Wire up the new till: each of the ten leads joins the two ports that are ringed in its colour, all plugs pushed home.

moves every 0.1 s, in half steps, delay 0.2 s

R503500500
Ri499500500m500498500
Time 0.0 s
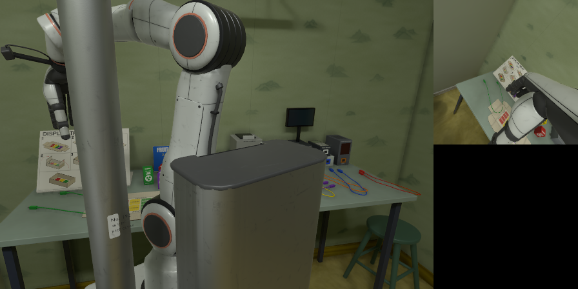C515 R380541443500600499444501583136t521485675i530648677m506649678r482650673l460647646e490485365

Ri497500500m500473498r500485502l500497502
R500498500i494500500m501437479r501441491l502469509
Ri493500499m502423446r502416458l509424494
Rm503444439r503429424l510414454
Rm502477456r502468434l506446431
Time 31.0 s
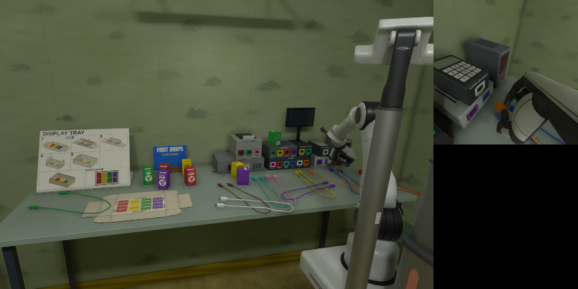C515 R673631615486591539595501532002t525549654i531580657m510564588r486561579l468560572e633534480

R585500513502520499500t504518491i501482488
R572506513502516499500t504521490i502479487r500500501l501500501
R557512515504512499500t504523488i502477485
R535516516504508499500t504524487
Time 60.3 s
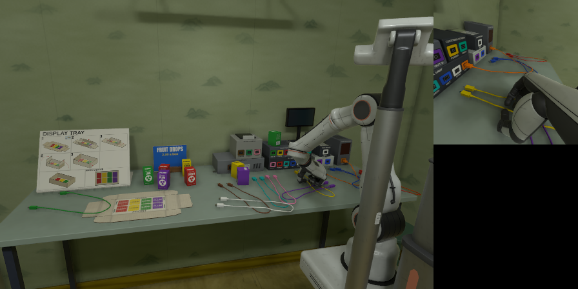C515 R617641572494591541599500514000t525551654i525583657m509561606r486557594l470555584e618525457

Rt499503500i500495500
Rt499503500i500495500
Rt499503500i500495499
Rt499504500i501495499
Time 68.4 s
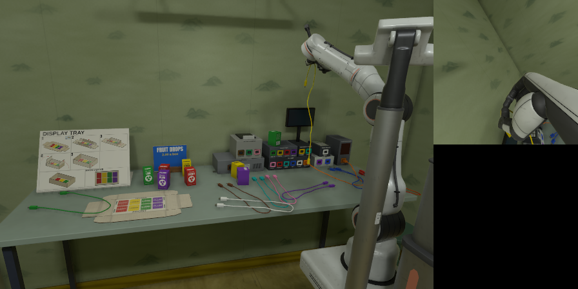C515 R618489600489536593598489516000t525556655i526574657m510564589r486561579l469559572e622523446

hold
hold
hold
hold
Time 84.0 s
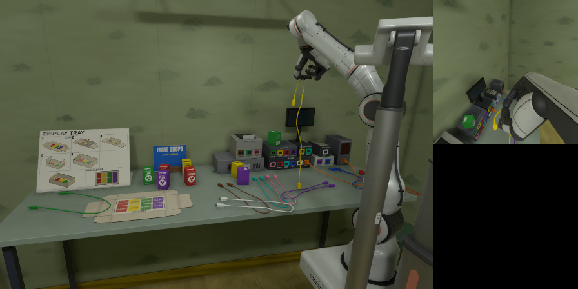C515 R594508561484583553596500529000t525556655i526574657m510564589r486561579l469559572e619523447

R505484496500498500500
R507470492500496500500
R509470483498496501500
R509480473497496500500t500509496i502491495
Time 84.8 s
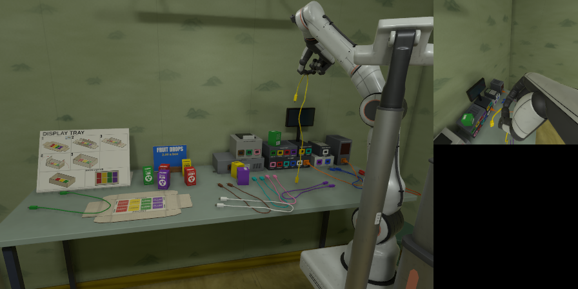C515 R595502555481584551594500534000t525556655i526575657m510564589r486561579l469559572e619523446

R509500463494496499500m500499501
R509498463494496499500i501494497
R511500464496496498500i501493496
R509500463496494498500t500505498i501494497
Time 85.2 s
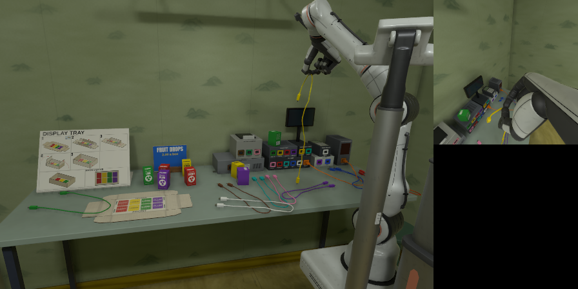C515 R597502546481586548593500537000t525556655i526575657m510564589r486561579l469559572e623523440

R509500463496494498500
R511502464494496499500
R512514476493498498500
R512524486492498496500t500506497
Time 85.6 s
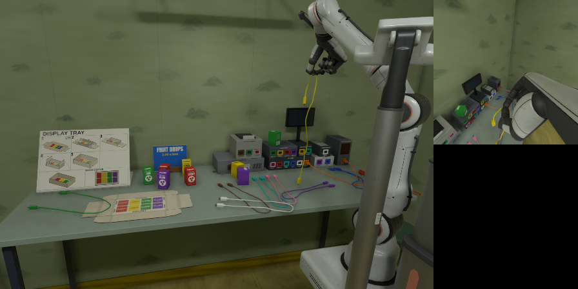C515 R599502538480587545592500540000t525556655i526575658m510564589r486561579l469559572e627523435

R511530494492498496500t500507497i501492496
R509528498493500498500t500508496i502491495
R506518501t500507497i501493496
Rt500505497i501494496
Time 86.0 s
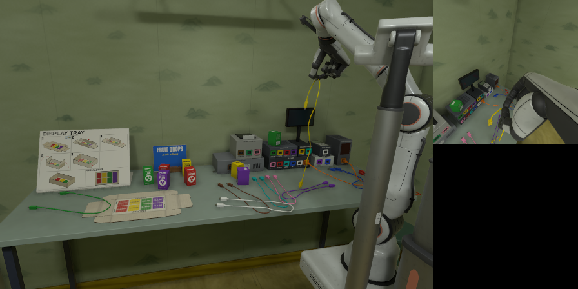C515 R601507535481589541591500542000t525556655i526575658m510564589r486561579l469559572e630523431

hold
hold
Ri501494497
hold
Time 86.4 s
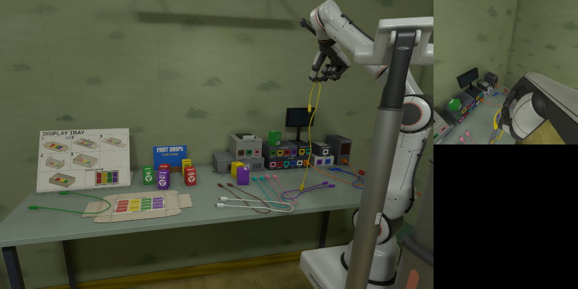C515 R601509535482590540591500541000t525556655i526575657m510564589r486561579l469559572e631523430

hold
hold
hold
hold
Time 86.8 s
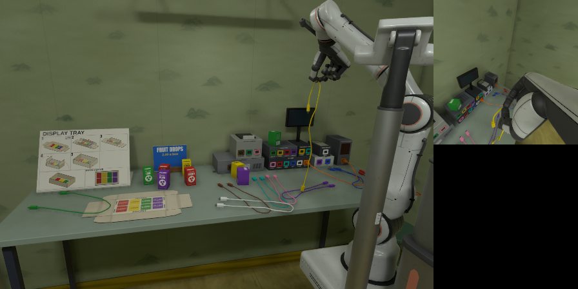C515 R601509535482590540591500541000t525556655i526575657m510564589r486561579l469559572e631523430

hold
hold
hold
hold
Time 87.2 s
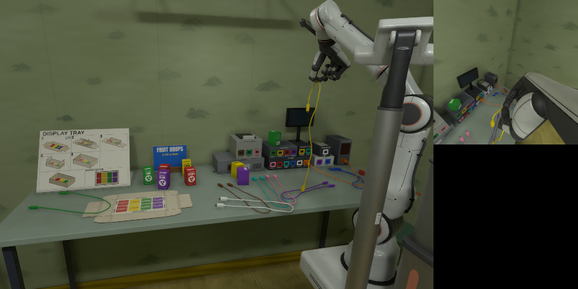C515 R601509535482590540591500541000t525556655i526575657m510564589r486561579l469559572e631523430

R523508497497508500500
R546516498492516499500
R564524499488524497500t500506497
R574528499488528497500t500507497i501493496
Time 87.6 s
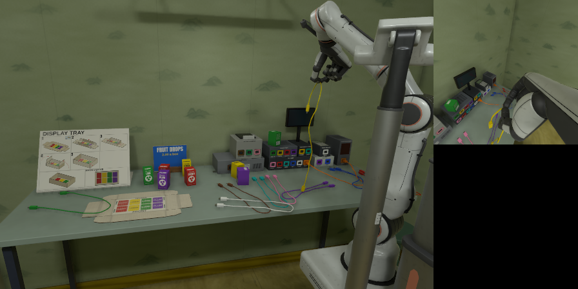C515 R603510535483590539592500539000t525556655i526575657m510564589r486561579l469559572e631523430

R580532499486530495500t500508496i502492495
R582532498486530495500t500509496i502491495
R577540502486524495500t500510495i502490494
R574546501485520497500t500511494i502489493
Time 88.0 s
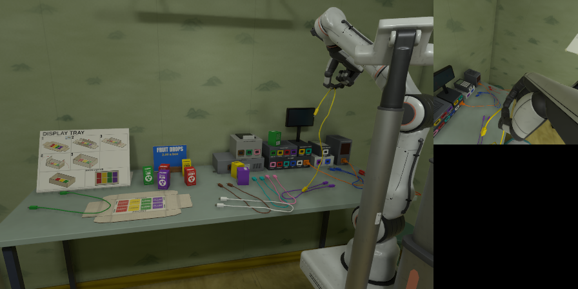C515 R619516534491594534598502521000t525556655i526575657m510564589r486561579l469559572e629523430

R569554505485516497500
R566560508486512495500
R563564507486508495500
R562564506486508498500
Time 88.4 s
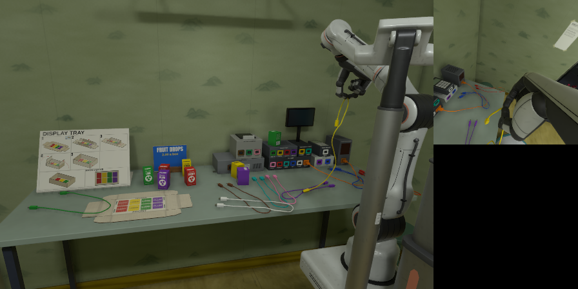C515 R637528535497597524600502505000t525557655i527575657m510564589r486561579l469559572e628523429

R560562507486508498500
R560562510488508497500
R560564510490506497500
R560566510493502498500
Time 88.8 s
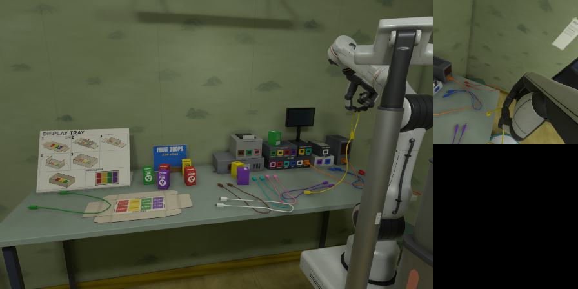C515 R650542535499599514600501499000t525556655i527575657m510564589r486561579l469559572e626523428

R562564508493500498500
R560562510
R560564512499498498500
R560564512499498498500
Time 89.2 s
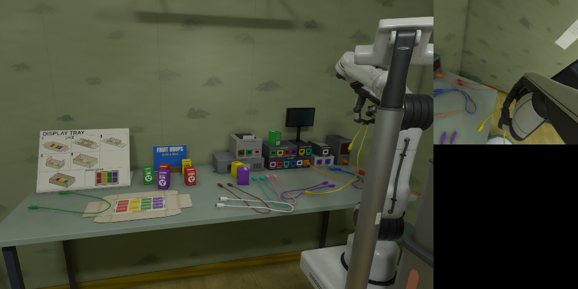C515 R663556537499600507600501498000t525557655i527575657m510564589r486561579l469559572e625523429

R561564511498498497500
R558562511499496498500
R558564511502496499500
R560566510506496498500
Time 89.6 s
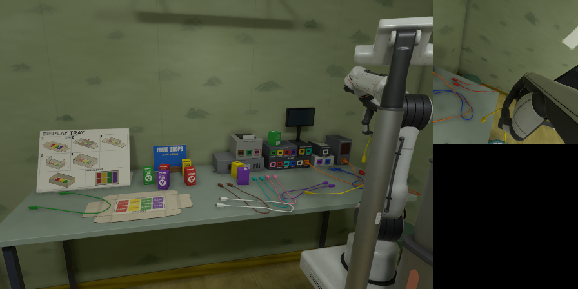C515 R676571540499600505600501500000t525557655i527575657m510564589r486561579l469559572e624523431

R557566509509494498500
R557564509510492497500
R559564508512492496500
R559564508513492498500
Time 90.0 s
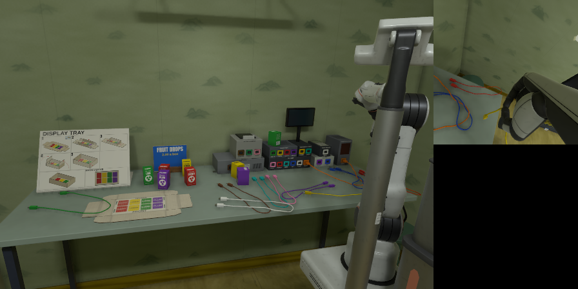C515 R689585542498600508600502504000t525557655i527575657m510564589r486561579l469559572e624523432

R556564508512492499500
R557566509512492499500
R557566509512494499500
R559568508512496499500
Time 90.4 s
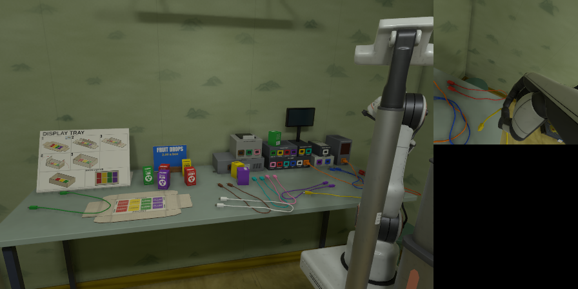C515 R700598544497599514599502510000t525557655i527575657m510564589r486561579l469559572e624523434

R558568506512496499500
R556568508512496499500i502489494
R556568508512496499500
R556568508512496499500
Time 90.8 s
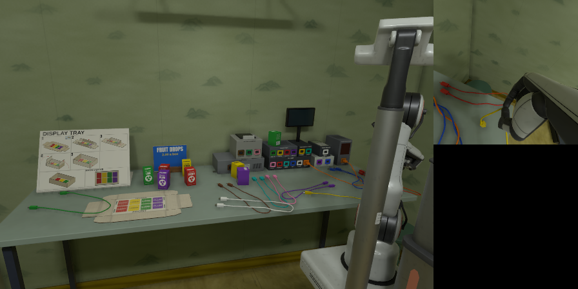C515 R713614546495598522599502515000t525556655i527575657m510564589r486561579l469559572e627523440

R556566508512496499500
R556564508512496499500
R550556507512496499500
R542548506509498498500
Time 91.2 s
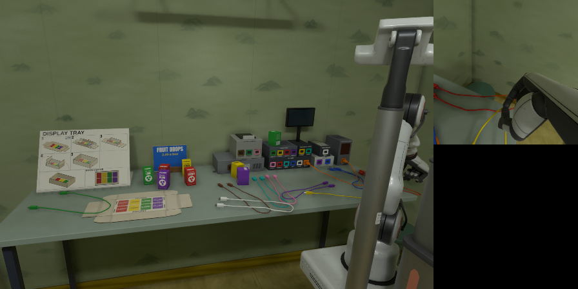C515 R725629549493596528598502519000t525556655i526575657m510564589r486561579l469559572e635524448

R532536503506498498500
R524524502506498498500
R514512502504500499500
Rt500509495i502490494
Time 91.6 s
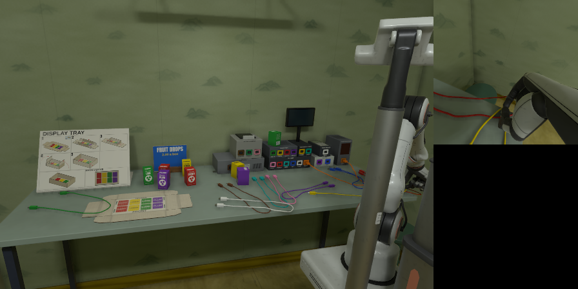C515 R734639550492594533598501521000t525556655i526575657m510564589r486561579l469559572e643526455

Rt500508496i502491495
Rt500505498i501494497m500501499
hold
hold
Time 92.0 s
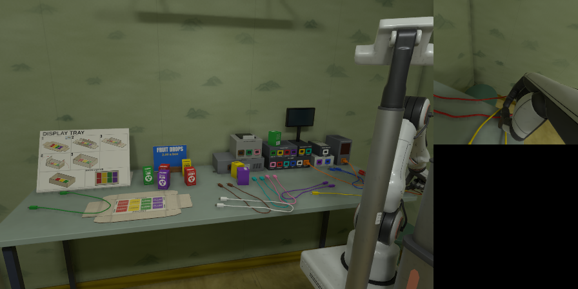C515 R735640550492594534598501521000t525556655i527575657m510564589r486561579l469559572e645527456

hold
Rm500500501
Ri501494497l500500501
Rt500501498i501499497m499498504r500499502l501499502
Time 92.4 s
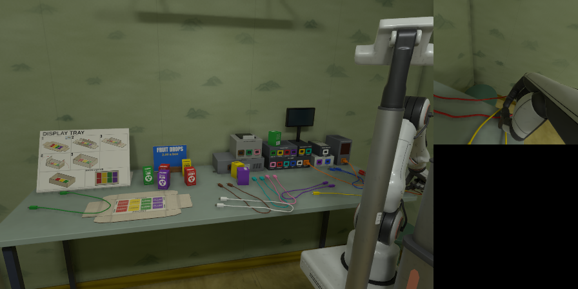C515 R735640550492594535598501521000t525556655i526575658m510565588r486561579l469559572e645527456

Rt499494499i499508499m499500506r500498506l501498505
Rt499489500i498514499m499498513r500495510l502497510
R499498498t499488501i498513501m500499508r500497511l501498506
Rt500490501m500500505
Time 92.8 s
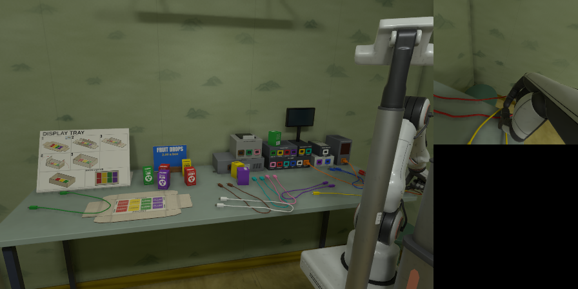C515 R735640550492594534598501521000t525555654i527577656m509563592r486560582l469558574e645527456

Rt500493500i500502500m500500503r500500503l500500502
Rt500495500m500500503r500500502
Rt500498500m500500503l501500502
Rt500502500m500500503l501500502
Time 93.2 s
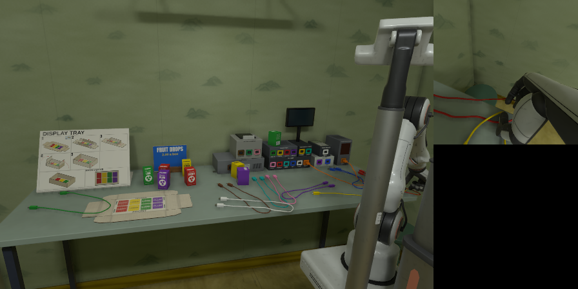C515 R735640550492594534598501521013t524541654i525590657m509562602r486557592l469556581e645527456

Rt500504500l501500502
Rt500503500
hold
hold
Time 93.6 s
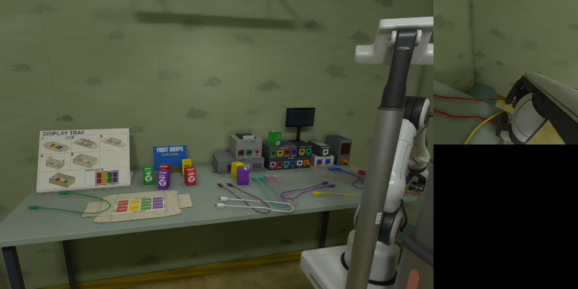C515 R735640550492594535598501521012t524543654i525590657m509562605r486557594l470556584e645527456

hold
R500494500
R500490500
R499478498
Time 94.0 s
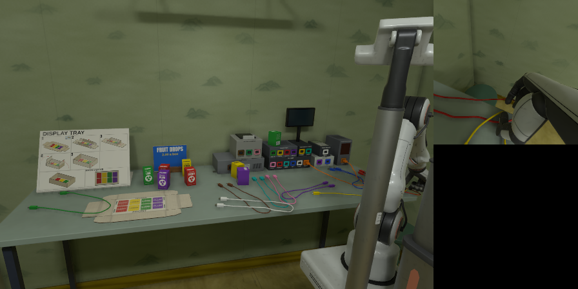C515 R735640550492594534598501521011t524543654i525590657m509562605r486557594l470556584e645527456

R497468500
R497460500
R497462500
R499470498
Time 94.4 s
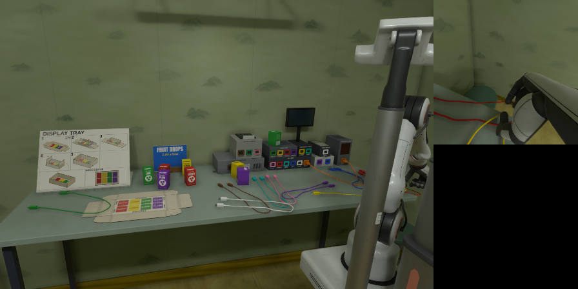C515 R735635550492593535598500521011t524543654i525590657m509562605r486557594l470556584e644526454

R500480500
hold
hold
hold
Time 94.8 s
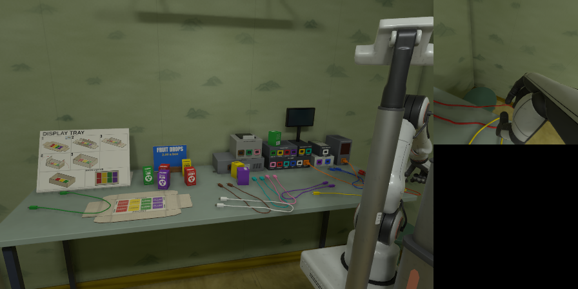C515 R735630550492593535598501521011t524543654i525590657m509562605r486557594l470556584e641525452

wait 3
R496500498
hold
R497498500
hold
hold
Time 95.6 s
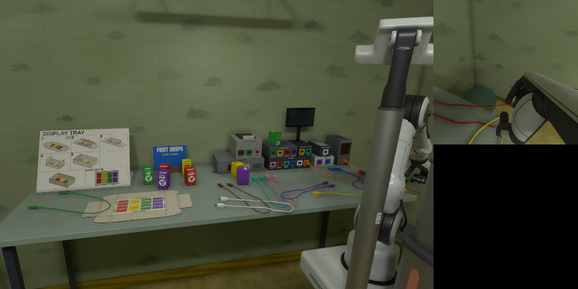C515 R734630550492593535598501521011t524543654i525590657m509562605r486557594l470556584e641525452

R476494505t500498500i499502500
R448490512500502500500
R424486515499504498500
R407484520499506498500
R400482523498506501500
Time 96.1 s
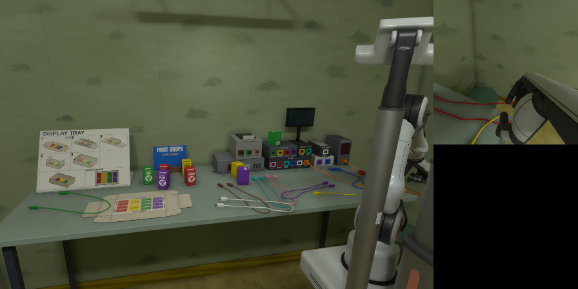C515 R731629551492593535598501521012t524543654i525591657m509562605r486557594l470556584e639525451

R397484523498504501500
R397484523498504501500
R397484523498504501500
R397486520
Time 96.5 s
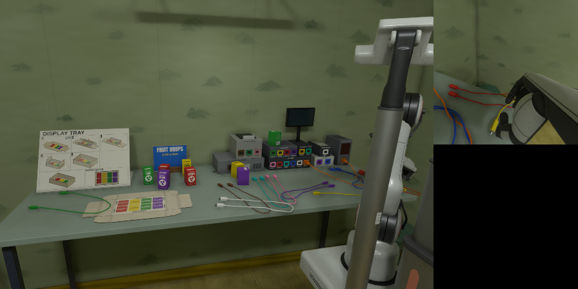C515 R709626556495594534599499516014t524542654i524592657m509562605r486557594l470556584e630523445

R398490515498500504500
R396494506498498504500
R393496498500494503500
R395498494500490503500
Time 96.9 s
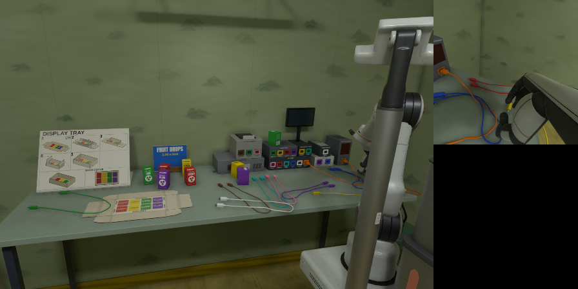C515 R690623560497594534599499513014t524542654i524592657m509562605r486557594l470556584e626523440

R396500492498490504500
R396500492498490504500
R395500494500490503500
R395500494498492504500
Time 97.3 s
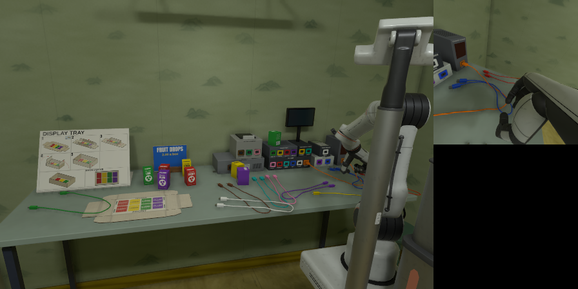C515 R665622559495594533598499517014t524542654i524592657m509562605r486557594l470556584e625523433

R394500493498492504500
R394500493498490504500
R396500492498490504500
R397500490498490504500
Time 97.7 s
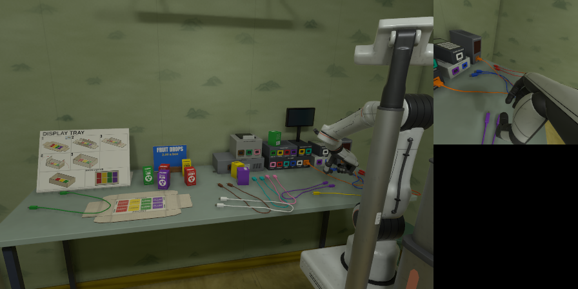C515 R642621558494594533597498522014t524542654i524592657m509562605r486557594l470556584e626523429

R398500488498488504500
R400502481498482504500
R401504472499476506500
R403506465501472504500
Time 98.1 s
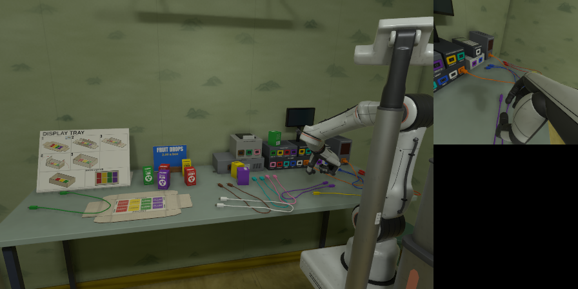C515 R623621556492594533596498528014t524542654i524592657m509562605r486557594l470556584e628523431

R407506463501470504500
R405506461499470506500
R405506461499472506500
R405506461501470504500
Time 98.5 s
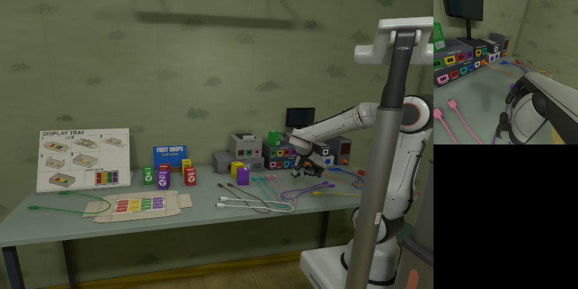C515 R599622549485593532589498546014t524542654i524592657m509562605r486557594l470556584e631523428

R405506461501470504500
R405506461499470506500
R404506463499470506500
R404506463501470504500
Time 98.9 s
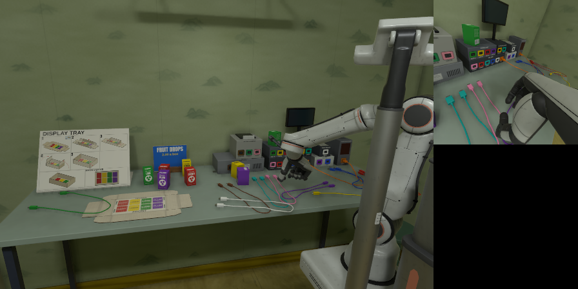C515 R578623540477593530578499563014t524542654i524592657m509562605r486557594l470556584e634523428

R407506463501472504500
R407506460499472506500
R407508457499470506500
R412512454500468503500
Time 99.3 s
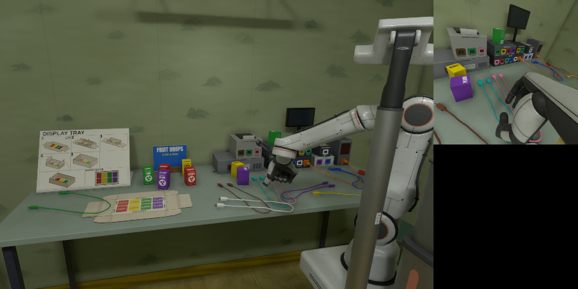C515 R557624532470592526563499577014t524542654i524592657m509562605r486557594l470556584e634523431

R416514449498466501500
R415514444497466502500
R418514445497466502500
R420514448498466501500
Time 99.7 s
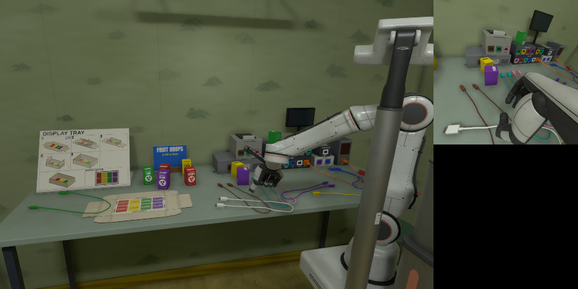C515 R539626524465591521547499588014t524542654i524592657m509562605r486557594l470556584e631523434

R424512450500468503500
R433512455501472502500
R445510461503478500500
R458508471506482501500
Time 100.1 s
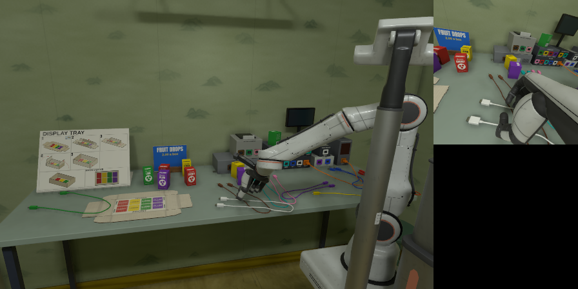C515 R519630510460591510523499597014t524542654i524592657m509562605r486557594l470556584e626522437

R471506479504486502500
R487504490
R498500497500498500500
hold
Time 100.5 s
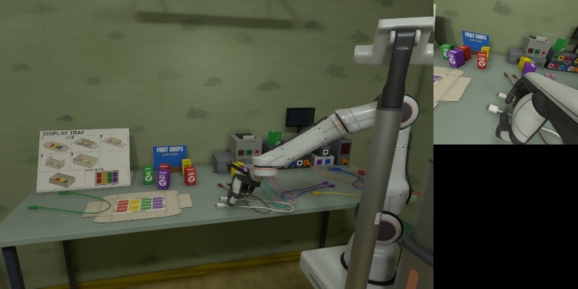C515 R509632503459591508509495599014t524542654i524592657m509562605r486557594l470556584e622523438

hold
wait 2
R504498502
hold
hold
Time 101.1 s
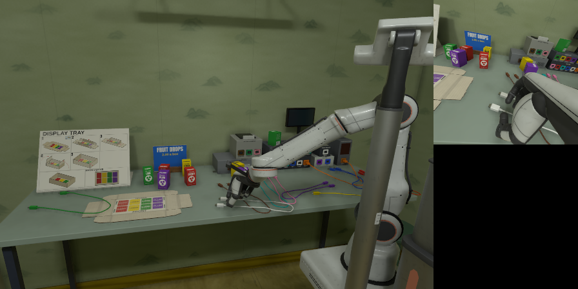C515 R509632503459591508508495600014t524542654i524592657m509562605r486557594l470556584e621523438

hold
R489506508
R476516518501502502500
R478528517
